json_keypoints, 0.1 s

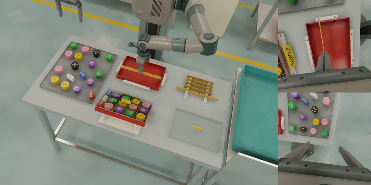R 415 -437 234, 0 0 -100, 0 -100 0, 128. L 512 82 58, 0 0 -100, -100 -2 0, 2. Base. Camera 1521 318 1277, -57 -13 -81, -33 94 8
{"right": {"points": [415.0, -437.6, 353.8, 414.7, -363.3, 234.0, 414.8, -511.3, 233.6]}, "left": {"points": [512.6, 82.0, 178.2, 501.3, 81.7, 58.2, 523.2, 82.2, 58.1]}, "base": [0.0, 0.0, 0.000]}

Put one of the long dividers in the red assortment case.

{"right": {"points": [414.9, -437.5, 353.7, 414.7, -363.3, 233.8, 414.8, -511.3, 233.6]}, "left": {"points": [513.2, 82.7, 175.4, 502.7, 82.5, 55.4, 523.2, 82.9, 55.4]}}
